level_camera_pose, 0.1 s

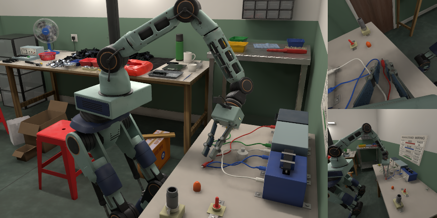R 153 533 939, -48 67 -57, -75 2 66, 20. Camera 1359, -1 36 93, 100 2 0
R538633485452567443425502566020

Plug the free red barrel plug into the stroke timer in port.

R537637484452567443425502566019
